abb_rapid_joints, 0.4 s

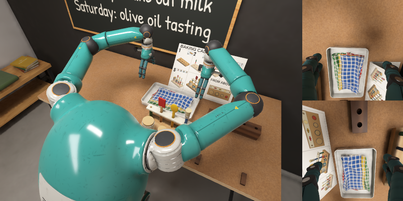R joints 108 63 -66 85 96 -98 -134, 570 -212 199, 5 0 -100, -100 -4 -5, 126, tips 0 -75 145, 12 74 146, -12 74 147. L joints 112 53 -68 83 -85 98 58, 568 132 199, 5 0 -100, 100 3 5, 126, tips 0 75 146, 12 -74 147, -12 -74 146. Torso joints 419. Base. Camera -192 -331 828, 61 35 -71, 50 -87 0
T_ROB_R: MoveAbsJ [108.2,62.5,-66.0,85.0,95.5,-98.2,-134.5], vmax, fine, tool0;
T_ROB_R: g_MoveTo 126.1;
T_ROB_R: Set_thumb [0.0,-75.2,145.5];
T_ROB_R: Set_index [11.5,73.6,146.5];
T_ROB_R: Set_middle [-11.5,74.3,146.6];
T_ROB_L: MoveAbsJ [111.9,52.5,-67.7,82.7,-85.0,98.3,57.6], vmax, fine, tool0;
T_ROB_L: g_MoveTo 126.1;
T_ROB_L: Set_thumb [0.0,75.0,145.7];
T_ROB_L: Set_index [11.5,-74.3,146.6];
T_ROB_L: Set_middle [-11.5,-74.3,146.4];
Set_torso [419.4];
Set_base [0.0,0.0,0.0];

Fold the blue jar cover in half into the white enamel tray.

T_ROB_R: MoveAbsJ [108.6,66.7,-64.4,87.6,97.4,-100.4,-135.4], vmax, fine, tool0;
T_ROB_R: Set_thumb [0.0,-75.0,145.1];
T_ROB_R: Set_index [11.5,73.7,147.1];
T_ROB_R: Set_middle [-11.5,73.8,147.2];
T_ROB_L: MoveAbsJ [112.5,56.7,-66.3,86.0,-83.1,100.4,57.4], vmax, fine, tool0;
T_ROB_L: Set_thumb [0.0,75.0,145.0];
T_ROB_L: Set_index [11.5,-74.2,146.7];
T_ROB_L: Set_middle [-11.5,-74.4,146.5];
Set_base [-0.1,0.1,0.0];
